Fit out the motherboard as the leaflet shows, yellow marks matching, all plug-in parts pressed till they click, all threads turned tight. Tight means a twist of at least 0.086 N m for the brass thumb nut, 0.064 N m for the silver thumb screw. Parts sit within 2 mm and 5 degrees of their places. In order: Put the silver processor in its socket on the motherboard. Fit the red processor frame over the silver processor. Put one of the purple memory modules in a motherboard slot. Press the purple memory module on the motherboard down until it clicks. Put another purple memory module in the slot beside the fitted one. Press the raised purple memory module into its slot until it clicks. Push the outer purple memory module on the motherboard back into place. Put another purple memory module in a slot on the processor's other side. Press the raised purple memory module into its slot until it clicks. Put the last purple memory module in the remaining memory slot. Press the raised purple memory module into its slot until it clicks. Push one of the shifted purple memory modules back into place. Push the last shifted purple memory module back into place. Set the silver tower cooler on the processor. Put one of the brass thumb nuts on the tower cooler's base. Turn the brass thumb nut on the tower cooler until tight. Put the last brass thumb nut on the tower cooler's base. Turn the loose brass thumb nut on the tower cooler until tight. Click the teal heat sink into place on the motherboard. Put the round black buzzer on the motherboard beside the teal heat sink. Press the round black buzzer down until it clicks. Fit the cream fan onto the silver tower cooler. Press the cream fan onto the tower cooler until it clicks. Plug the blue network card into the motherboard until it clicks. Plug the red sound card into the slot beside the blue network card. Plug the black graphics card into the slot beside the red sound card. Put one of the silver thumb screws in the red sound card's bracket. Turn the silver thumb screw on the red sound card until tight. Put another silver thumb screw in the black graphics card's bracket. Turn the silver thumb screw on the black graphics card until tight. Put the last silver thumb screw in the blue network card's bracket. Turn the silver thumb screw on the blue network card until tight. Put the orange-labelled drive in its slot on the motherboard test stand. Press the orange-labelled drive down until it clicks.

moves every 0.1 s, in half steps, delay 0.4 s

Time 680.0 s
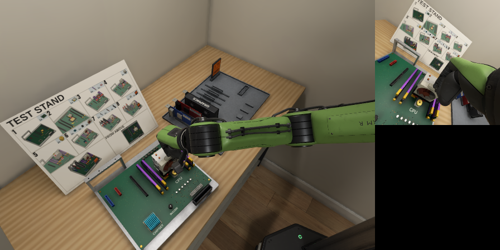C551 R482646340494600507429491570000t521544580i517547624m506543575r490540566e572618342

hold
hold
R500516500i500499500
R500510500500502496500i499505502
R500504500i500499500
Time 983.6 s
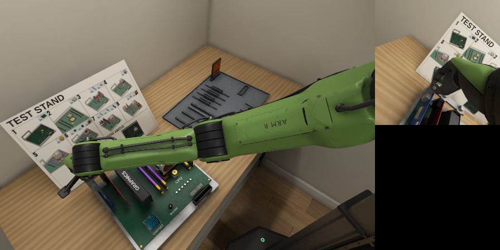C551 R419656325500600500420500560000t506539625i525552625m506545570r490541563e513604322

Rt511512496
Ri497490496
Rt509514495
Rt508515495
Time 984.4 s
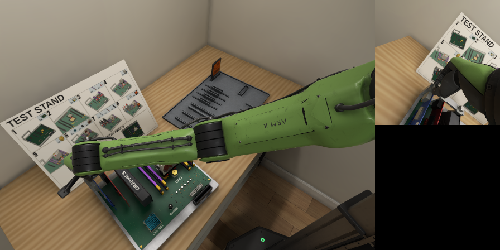C551 R419656326500600500420500560002t515534625i517557625m506545570r490541563e513604322

Rt491500500i507501500
Rt488504500i511497500
Rt489506500i510494500
Rt496508500i504493499
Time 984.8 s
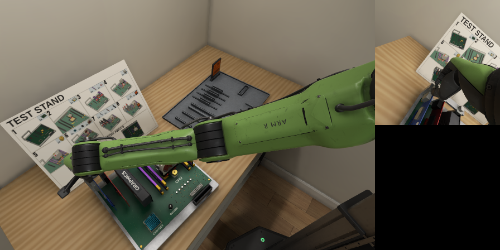C551 R419656325499600500420500560007t517531624i516561625m506545570r490541563e513604322

Rt504510499i497490498
Rt510512499i494488497
Rt512508499i495492498
hold
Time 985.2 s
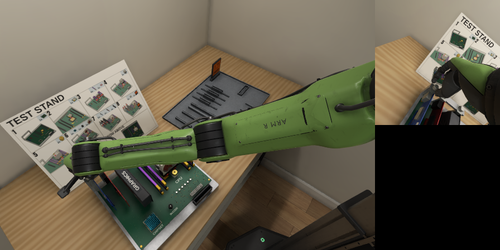C551 R419656325500600500420500560002t504535625i528558626m506545570r490541563e513604322

hold
Rt510509497i497493496
Rt511510497i497492496
Rt511511496i496491496
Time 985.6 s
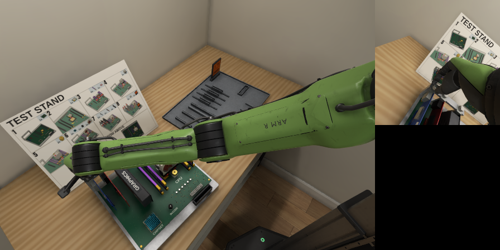C551 R419656325500600500420500560000t507538625i524553625m506545570r490541563e513604322

Rt511512496
Rt510513496i497490496
Ri499489496
Rt505501499i498502500
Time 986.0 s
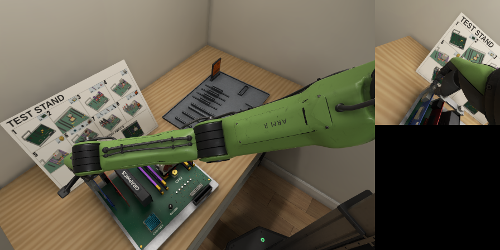C551 R419656326500600500420500560000t509536625i521555625m506545570r490541563e513604322

Rt504498499i499504500
Rt504497499i500505500
Rt500497500
Rt493499500i505502500
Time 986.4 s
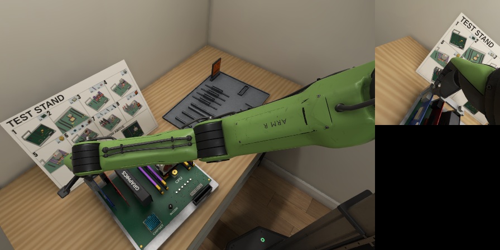C551 R419656326499600500420500560002t513534625i516557626m506545570r490541563e513604322

Rt488503500i510498500
Rt488506500i511495500
Rt494507500i507493500
Rt502509500i500492499
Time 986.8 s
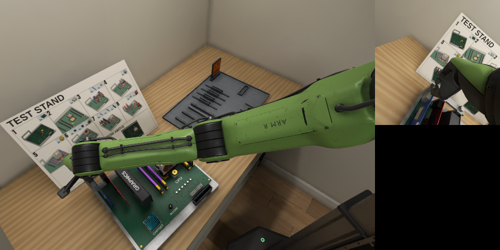C551 R419656325500600500420500560008t516530625i516562626m506545570r490541563e513604322

Rt508511499i495489497
Rt510512498i494488496
Rt511507499i496493498
Ri497494497
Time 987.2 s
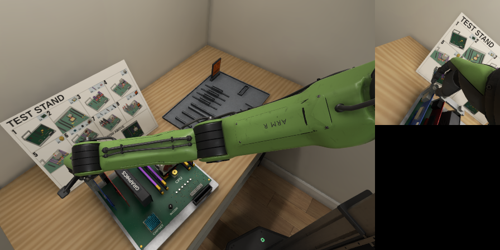C551 R419656325500600500420500560001t504535625i528558626m506545570r490541563e513604322

Rt511508498i497494497
Rt511510497i496493496
Rt511511496i496492496
Rt511512496
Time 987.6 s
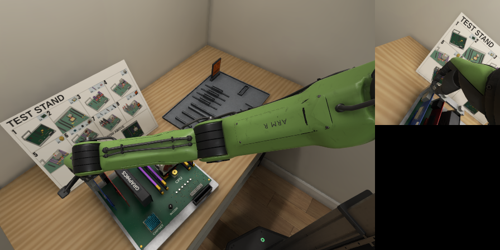C551 R419656325500600500420500560000t506538625i524552625m506545570r490541563e513604322

Rt510513495i497490496
Rt509514495i498489496
Rt508515495
Rt503500499i499502500
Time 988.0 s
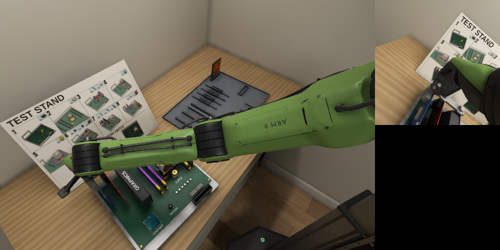C551 R419656325500600500420500560000t510535625i520556625m506545570r490541563e513604322

Rt502497499i499505500
Rt501497500
Rt496498500i503503500
Rt490501500i508500500
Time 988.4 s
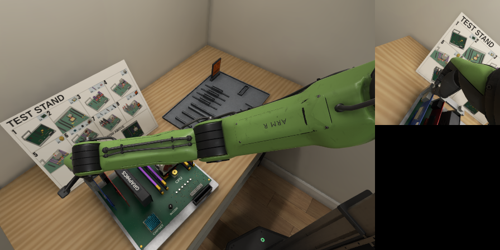C551 R419656326500600500420500560002t516534625i516557626m506545570r490541563e513604322

Rt487505500i511496500
Rt491507500i509494500
Rt498508500i503493499
Rt506510499i497490498
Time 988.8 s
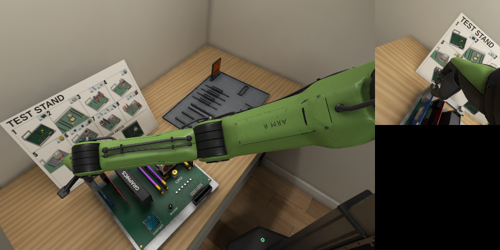C551 R419656325499600500420500560008t516531625i516562625m506545570r490541563e513604322

Rt510512498i494488496
Rt512508499i496493498
hold
Rt511508498i497494497
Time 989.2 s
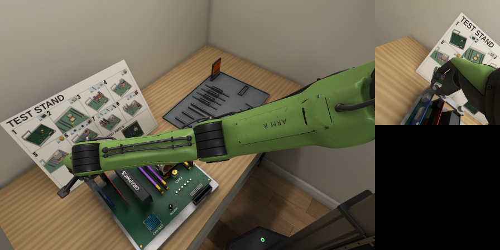C551 R419656325500600500420500560000t504537625i527555625m506545570r490541563e513604322

Rt511510497i496493496
Ri496492496
Rt511512496i496491496
Ri497490496
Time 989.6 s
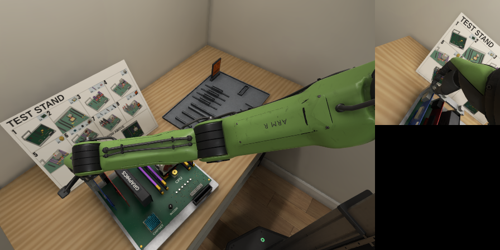C551 R419656325500600500420500560000t507537625i524553625m506545570r490541563e513604322

Rt510514495
Ri499489496
Rt504501499i498502500
Rt504498499i499505500
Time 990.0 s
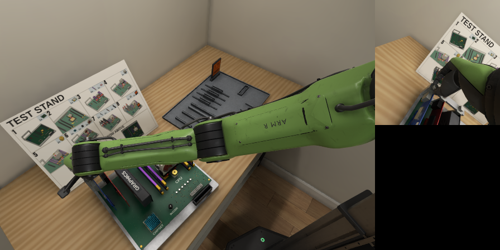C551 R419656325500600500420500560000t510535625i520556625m506545570r490541563e513604322

Rt503497499i499505500
Rt499498500i501504500
Rt492500500i506501500
Rt488503500i511497500
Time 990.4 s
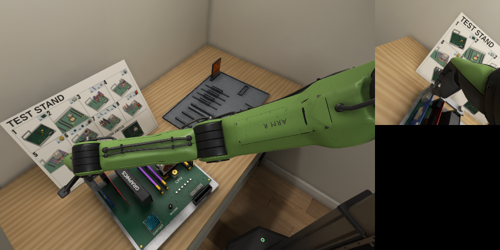C551 R419656326499600500420500560004t515533625i516558626m506545570r490541563e513604322

Rt489506500i511494500
Rt495507500i505493500
Rt503509499i498491498
Rt509512499i494488497
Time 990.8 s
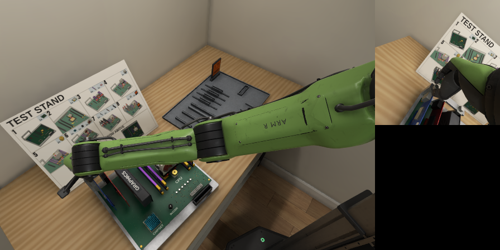C551 R419656325499600500420500560007t512531625i520562626m506545570r490541563e513604322

Rt510512498i494489496
Rt510507499i496494498
Rt510507498
Rt511508498
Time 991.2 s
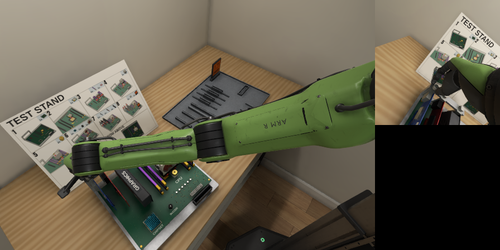C551 R419656325500600500420500560000t505538625i526553625m506545570r490541563e513604322

Rt511509497i497493496
Rt511511497i497492496
Rt511512496i497491496
Ri498489496
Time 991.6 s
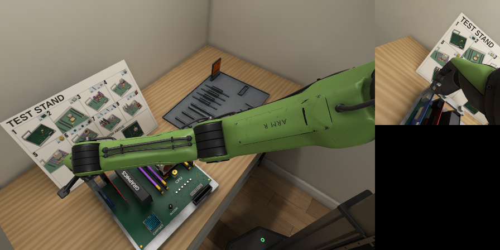C551 R419656325500600500420500560000t507537625i523554626m506545570r490541563e513604322

Rt509514495i498489496
hold
Rt504499499i498503500
Rt503496500i499506500
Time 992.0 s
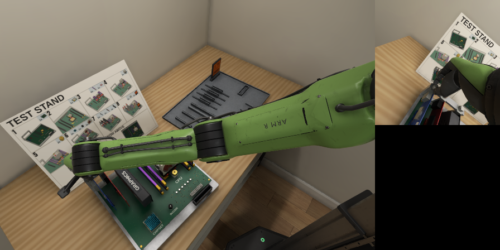C551 R419656325500600500420500560001t511535625i519557626m506545570r490541563e513604322

Rt501497500i500505500
Rt495498500i504503500
Rt489502500i509499500
Rt487505500i511495500
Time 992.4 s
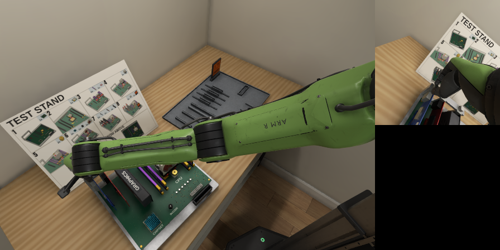C551 R419656325500600500420500560004t516533625i516559626m506545570r490541563e513604322

Rt492507500i508494500
Rt500509499i502492499
Rt507511498i496489497
Rt511512498i494488496
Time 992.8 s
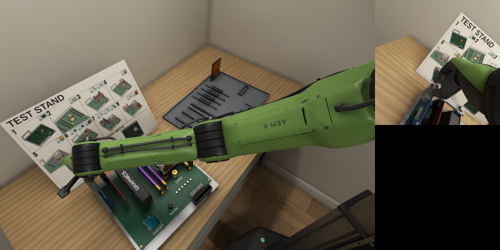C551 R419656325500600500420500560007t509531625i522562626m506545570r490541563e513604322

Rt511508499i495493498
hold
Rt511508498i497493497
Rt511510497i497492496
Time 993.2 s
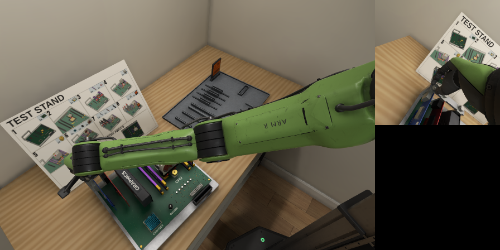C551 R419656325500600500420500560000t506538625i526552625m506545570r490541563e513604322

Rt511511496
Rt511512496i496491496
hold
Rt510514496
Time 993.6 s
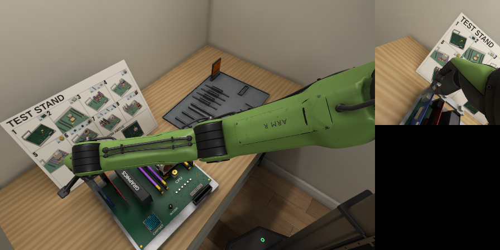C551 R419656325500600500420500560000t508536625i523554626m506545570r490541563e513604322

Rt508515495
Rt504500499i498502500
Rt503497499i498505500
Rt502497500i498505500
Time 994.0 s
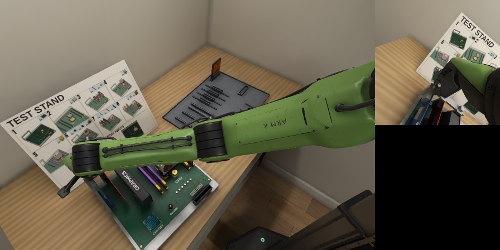C551 R419656326500600500420500560002t513534625i518557626m506545570r490541563e513604322

Rt498498500i502504500
Rt492501500i508501500
Rt488504500i511497500
Rt489506500i510494500
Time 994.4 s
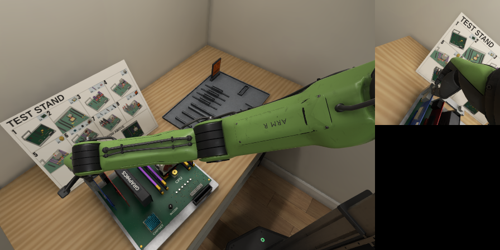C551 R419656325499600500420500560006t516532625i516560626m506545570r490541563e513604322

Rt496507499i503493499
Rt504510499i497490498
Rt510512498i494488496
Rt512508499i496492498
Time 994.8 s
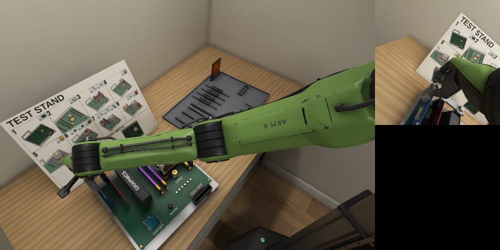C551 R419656325499600500420500560005t507533625i525560626m506545570r490541563e513604322

Rt511508499i497494498
Rt511508498i497493497
Rt511509497i496493496
Rt511510497i496492496
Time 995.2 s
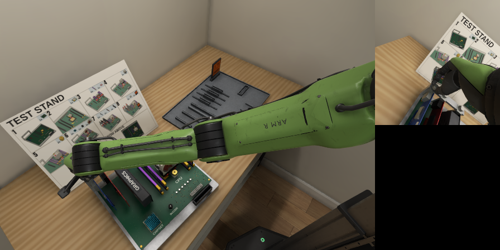C551 R419656325500600500420500560000t506538625i525553625m506545570r490541563e513604322

Rt511512496i496491496
Ri497490496
Rt510514495
Ri499489496
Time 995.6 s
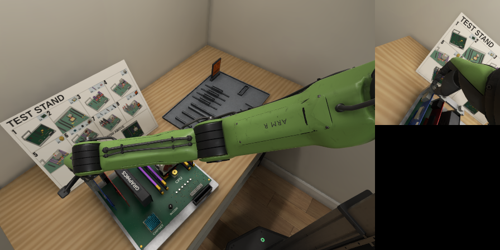C551 R419656325500600500420500560000t508536625i522555625m506545570r490541563e513604322

Rt505501499i498502500
Rt504498500i498504500
Rt503497500i499505500
Rt500498500i501504500
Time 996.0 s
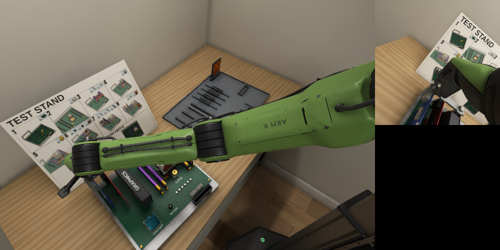C551 R419656326500600500420500560002t513534625i517557626m506545570r490541563e513604322

Rt493499500i505502500
Rt488503500i510498500
Rt488506500i511495500
Rt494507500i507494500
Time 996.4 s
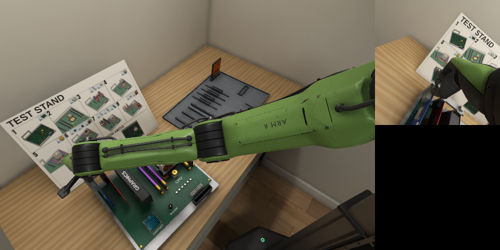C551 R419656325499600500420500560007t517531625i515561626m506545570r490541563e513604322

Rt502509499i500492499
Rt508511498i495488497
Rt511512498i494488496
Rt510507499i496493498
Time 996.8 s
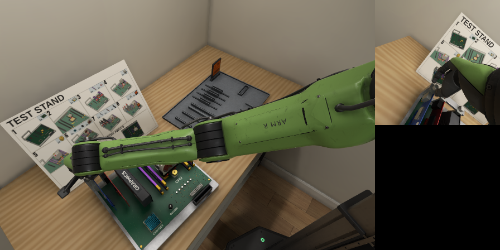C551 R419656325500600500420500560003t504534625i527559626m506545570r490541563e513604322

hold
Rt511508498i497494497
Rt511509497i496493496
Rt511510496
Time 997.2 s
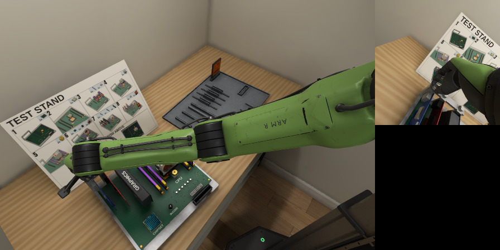C551 R419656325500600500420500560000t507539625i524552625m506545570r490541563e513604322

Rt511512496i496491496
hold
hold
Rt508515495
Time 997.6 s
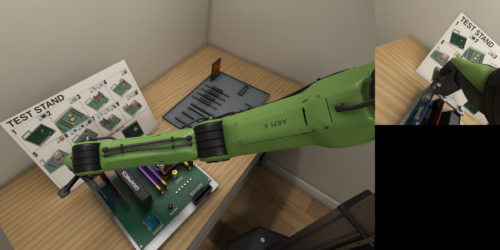C551 R419656325500600500420500560000t509536625i521555626m506545570r490541563e513604322

Rt504500499i498503500
Rt503497499i498506500
Rt502497500
Rt496498500i503503500
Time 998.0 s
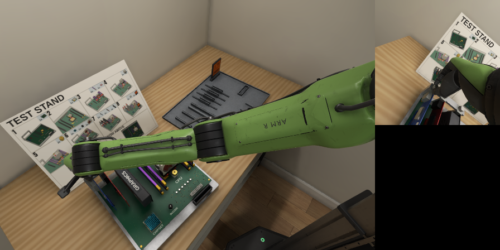C551 R419656325499600500420500560002t514534625i517557626m506545570r490541563e513604322

Rt490501500i508499500
Rt487505500i511496500
Rt491507500i509494500
Rt499508499i503493499
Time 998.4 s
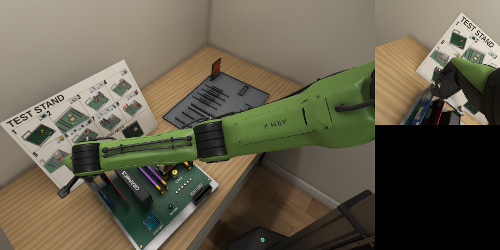C551 R419656325499600500420500560007t517531625i516562626m506545570r490541563e513604322

Rt506510499i496490498
Rt510512498i494488496
Rt512508499i496492498
Ri497493498
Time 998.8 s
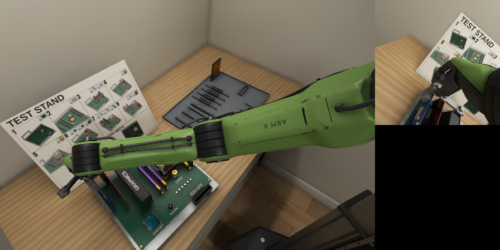C551 R419656325500600500420500560001t503536625i528558626m506545570r490541563e513604322

Rt511508498i497493497
Ri496492496
Rt511510497
Rt511512496i496491496
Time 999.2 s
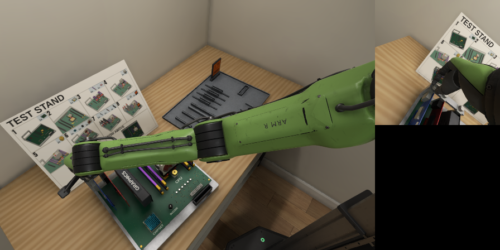C551 R419656326500600500420500560000t507538625i524553626m506545570r490541563e513604322

hold
Rt511514496
Rt510515495
Rt505501499i498502500
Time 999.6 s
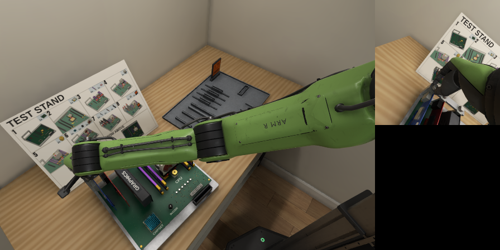C551 R419656325500600500420500560000t508535625i521555626m506545570r490541563e513604322

Rt504497499i498505500
Rt503496500i498505500
Rt499498500i501504500
Rt492500500i506501500
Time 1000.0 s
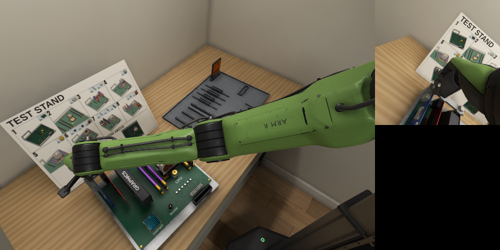C551 R419656326500600500420500560002t514534625i517557626m506545570r490541563e513604322

Rt488504500i511497500
Rt488506500i510494500
Rt495507499i505493499
Rt503509499i498491498
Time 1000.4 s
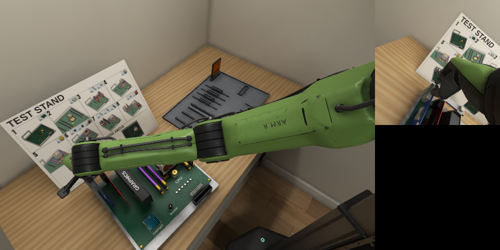C551 R419656325499600500420500560008t516530625i517562626m506545570r490541563e513604322

Rt509512499i494489497
Rt511512498i495489497
Rt511508499i497494498
Rt511508498
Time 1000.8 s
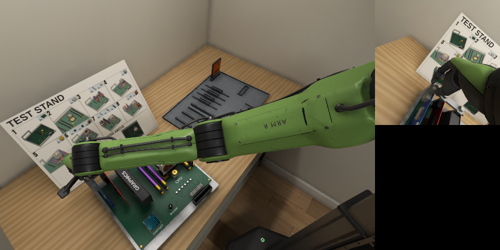C551 R419656325500600500420500560000t504537625i527556625m506545570r490541563e513604322

Rt511508498i496493497
Rt511510497i496492496
Rt511511496i496492496
Rt511513496i497491496
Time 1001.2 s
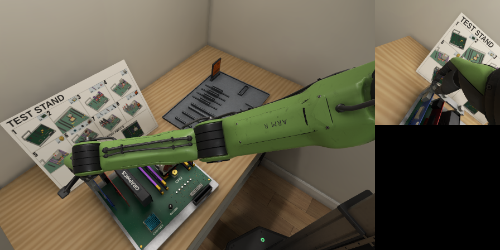C551 R419656325500600500420500560000t506538625i524553625m506545570r490541563e513604322

hold
Rt509514495i499489496
Rt508515495
Rt504499499i498503500
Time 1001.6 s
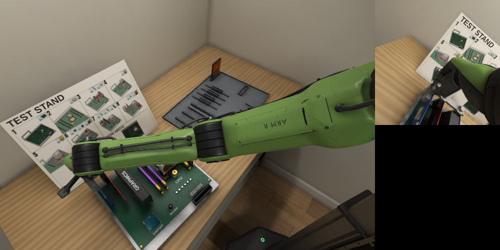C551 R419656325500600500420500560001t510535625i519556626m506545570r490541563e513604322

Rt503496500i499506500
Rt501497500
Rt495499500i504503500
Rt489502500i509499500
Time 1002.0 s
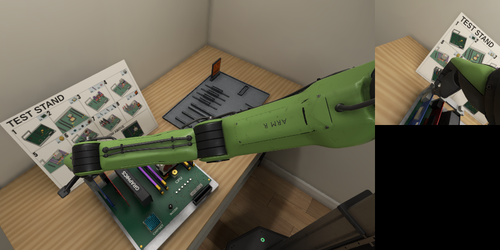C551 R419656326500600500420500560002t515534625i516557626m506545570r490541563e513604322

Rt488505500i512495500
Rt492507500i508494500
Rt500508499i501492499
Rt507511498i495489497
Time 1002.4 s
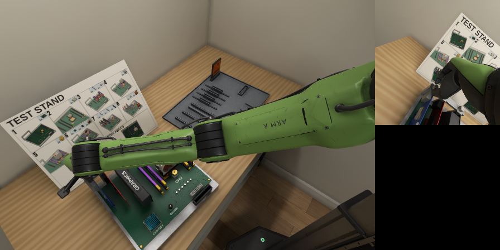C551 R419656325499600500420500560008t513531625i518562626m506545570r490541563e513604322

Rt511512498i494488496
Rt511507499i496493498
Rt511507499i497494498
Rt511508498i497493497
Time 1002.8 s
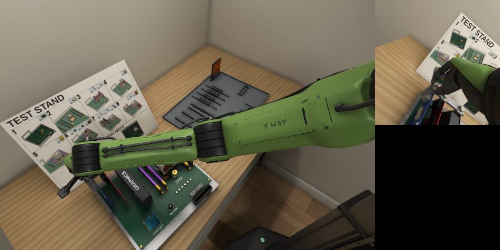C551 R419656325500600500420500560000t505538625i526554625m506545570r490541563e513604322

Rt511510497i497492496
Ri496492496
Rt511512496i496491496
Rt511513496
